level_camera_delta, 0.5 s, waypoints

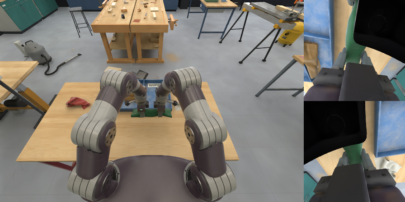R 58 719 455, 0 100 1, -1 -1 100, 42. L -66 718 454, 0 100 -1, 1 -1 -100, 46. Base. Head 0 52. Camera 1675, 0 79 61, 100 0 0

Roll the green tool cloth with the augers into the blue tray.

R499500501500500500491 L500500500500500500490 B514515501
